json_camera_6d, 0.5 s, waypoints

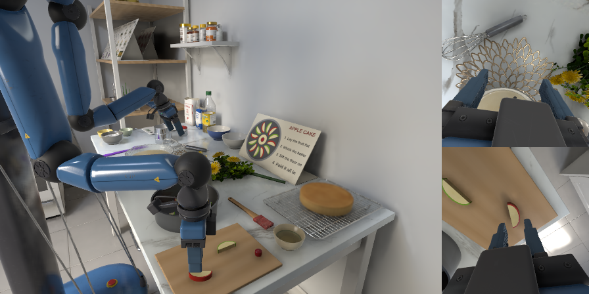R -56 257 591, 0 94 34, 1 34 -94, 32. L -218 -81 1255, 31 79 53, 61 26 -75, 94. Base. Camera 502, 0 -94 -34
{"right": {"position": [-0.056, 0.257, 0.591], "rotation": [1.000, -0.002, 0.014, 0.013, 0.336, -0.942], "gripper": 0.032}, "left": {"position": [-0.218, -0.081, 1.255], "rotation": [0.729, -0.554, 0.401, 0.610, 0.262, -0.747], "gripper": 0.094}, "base": [0.000, 0.000, 0.000]}

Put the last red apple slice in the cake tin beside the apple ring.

{"right": {"position": [-0.058, 0.292, 0.603], "rotation": [1.000, -0.005, 0.012, 0.013, 0.336, -0.942], "gripper": 0.029}, "left": {"position": [-0.217, -0.081, 1.255], "rotation": [0.730, -0.554, 0.401, 0.610, 0.263, -0.747], "gripper": 0.094}, "base": [0.000, 0.000, 0.000]}
